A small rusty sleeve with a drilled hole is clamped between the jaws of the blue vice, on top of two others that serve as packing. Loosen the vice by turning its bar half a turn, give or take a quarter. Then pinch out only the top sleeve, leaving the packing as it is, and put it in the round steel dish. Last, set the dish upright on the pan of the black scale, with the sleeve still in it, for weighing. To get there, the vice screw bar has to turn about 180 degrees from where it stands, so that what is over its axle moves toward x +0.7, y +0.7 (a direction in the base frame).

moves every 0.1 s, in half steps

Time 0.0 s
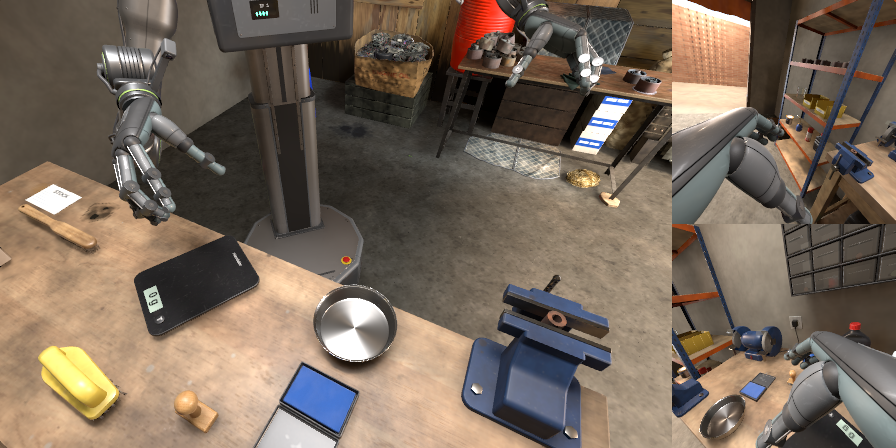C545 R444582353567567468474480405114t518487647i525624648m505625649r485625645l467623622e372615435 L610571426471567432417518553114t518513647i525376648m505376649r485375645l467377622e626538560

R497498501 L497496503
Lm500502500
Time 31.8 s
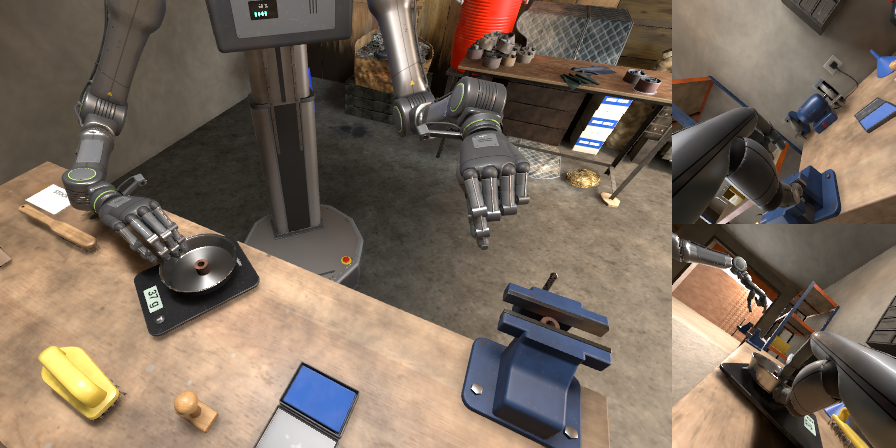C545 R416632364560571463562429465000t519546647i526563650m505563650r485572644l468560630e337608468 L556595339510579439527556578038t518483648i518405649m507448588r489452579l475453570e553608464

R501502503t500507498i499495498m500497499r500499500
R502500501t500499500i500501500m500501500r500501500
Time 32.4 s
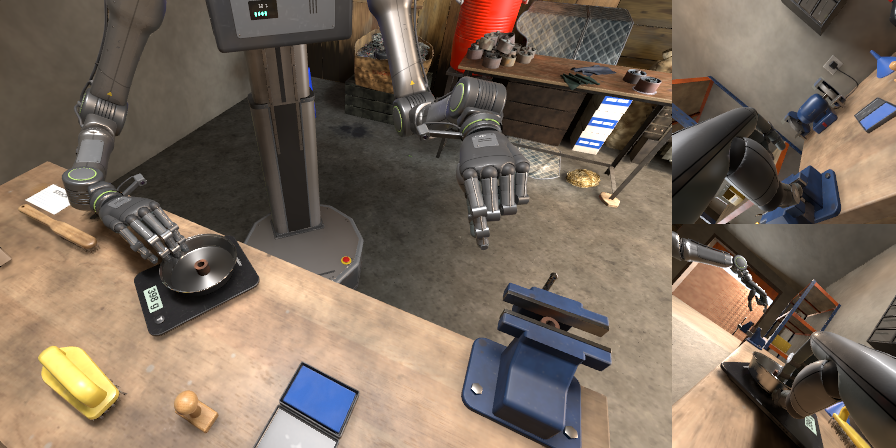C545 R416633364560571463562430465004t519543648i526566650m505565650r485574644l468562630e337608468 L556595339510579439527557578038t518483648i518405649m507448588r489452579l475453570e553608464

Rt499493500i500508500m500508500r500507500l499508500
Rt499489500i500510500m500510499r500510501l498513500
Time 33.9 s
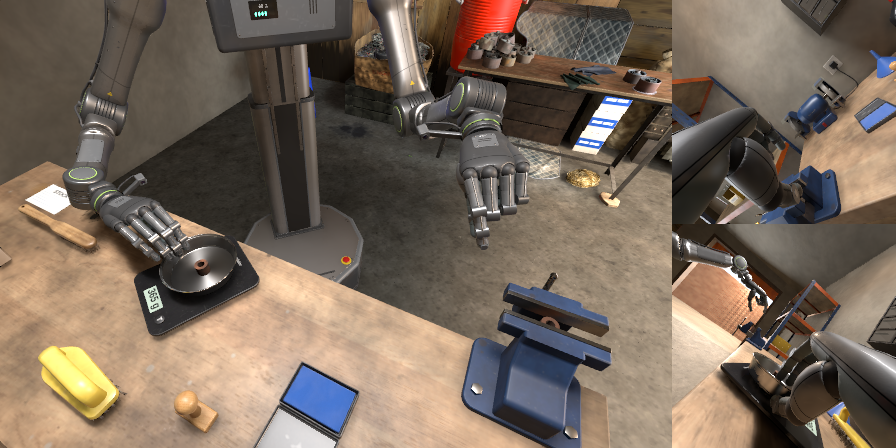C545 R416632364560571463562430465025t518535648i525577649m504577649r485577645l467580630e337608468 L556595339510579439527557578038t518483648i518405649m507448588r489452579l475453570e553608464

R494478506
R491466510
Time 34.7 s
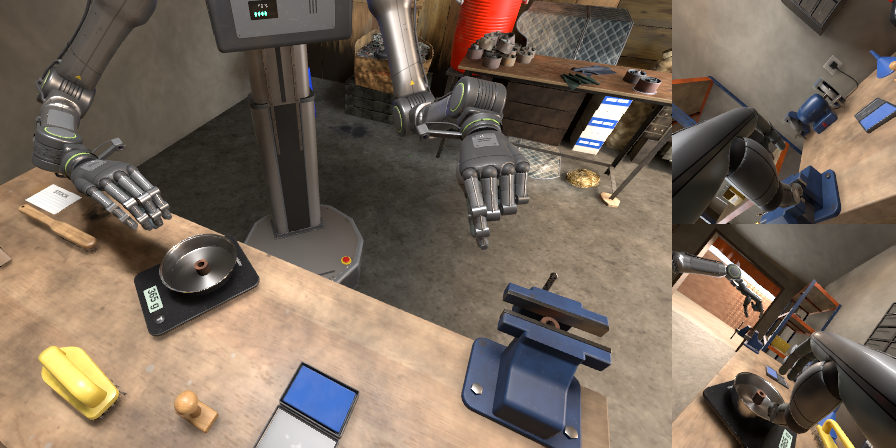C545 R411611367555576466566435462051t518522648i525590649m504590649r485591645l467594630e321594465 L556595339510579439527557578038t518483648i518405649m507448588r489452579l475453570e553608464

R488412513505500510500
R491430510
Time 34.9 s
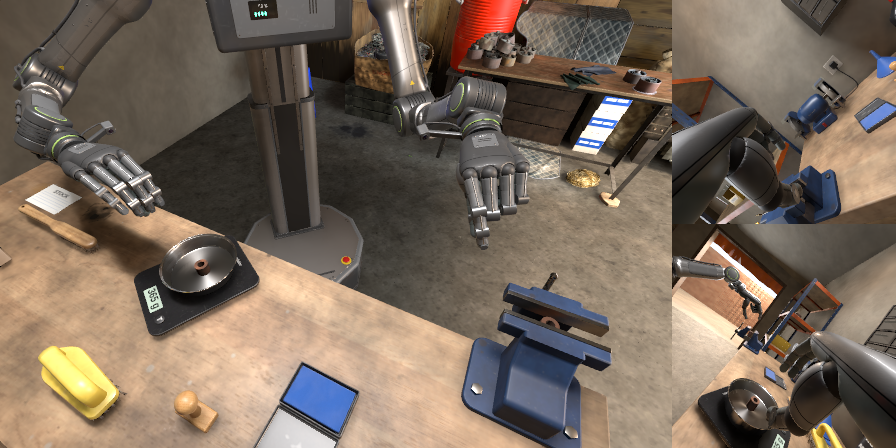C545 R410604368553578467568438461059t518518648i525594649m504594649r485595645l467597630e315585462 L556595339510579439527557578038t518483648i518405649m507448588r489452579l475453570e553608464

R495448509503500505500
R498468506
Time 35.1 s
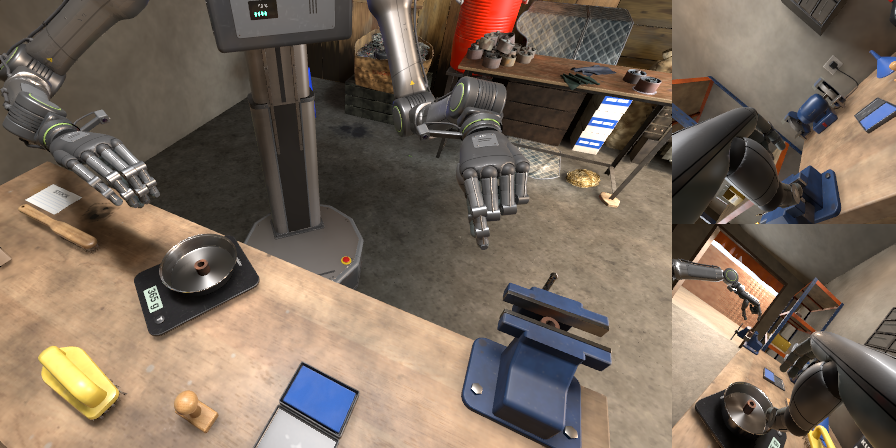C545 R409600368552579468569439461060t518517648i525594649m504595649r485595645l467598630e311579460 L556595339510579439527557578038t518483648i518405649m507448588r489452579l475453570e553608464

hold
hold
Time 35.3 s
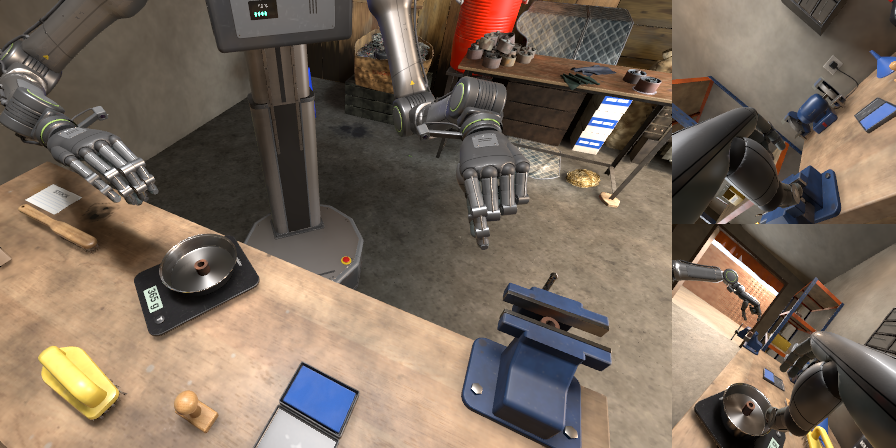C545 R409599368551580468569439460060t518517648i525594649m504595649r485595645l467598630e310577459 L556595339510579439527557578038t518483648i518405649m507448588r489452579l475453570e553608464

hold
hold
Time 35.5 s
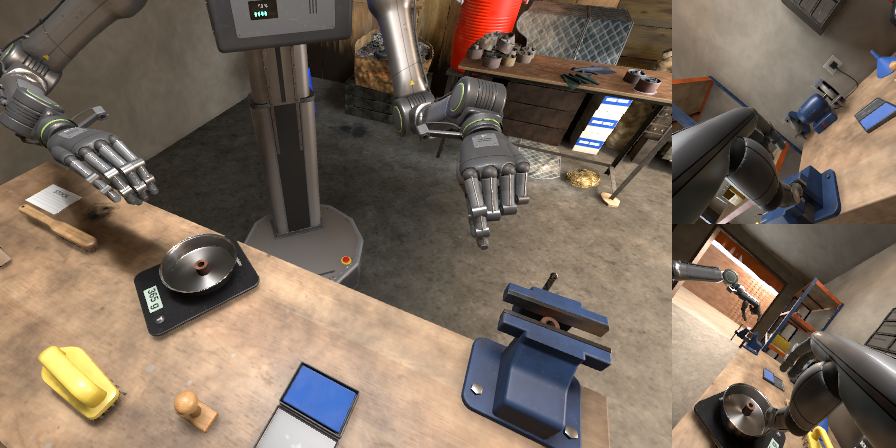C545 R409599368552579468569439460060t518517648i525594649m504595649r485595645l467598630e310577459 L556595339510579439527557578038t518483648i518405649m507448588r489452579l475453570e553608464

hold
hold
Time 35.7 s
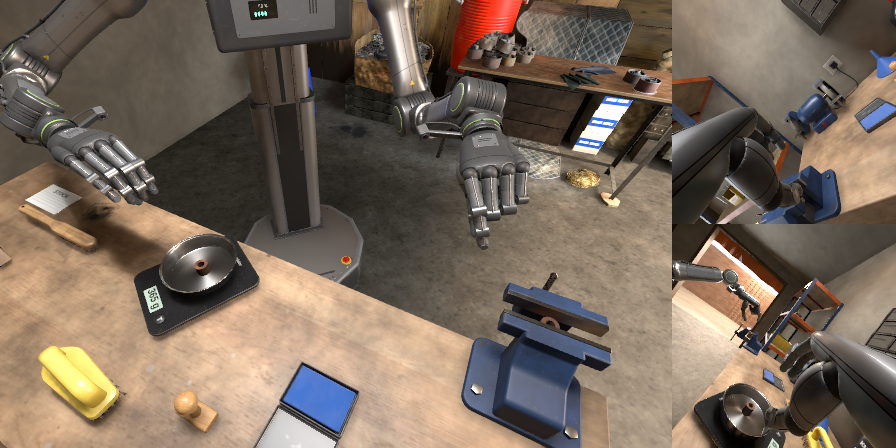C545 R409599368552579468569439460060t518517648i525594649m504595649r485595645l467598630e310577460 L556595339510579439527557578038t518483648i518405649m507448588r489452579l475453570e553608464

hold
hold
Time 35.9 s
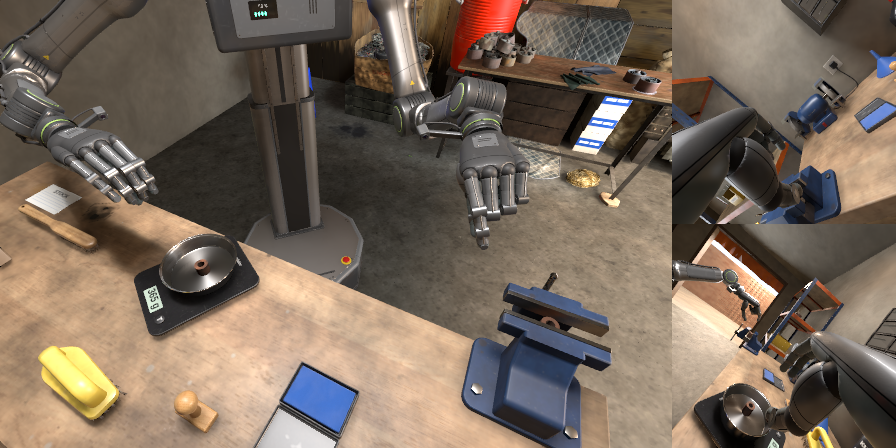C545 R409599368552579468569439460060t518517648i525594649m504595649r485595645l467598630e310577460 L556595339510579439527557578038t518483648i518405649m507448588r489452579l475453570e553608464

done
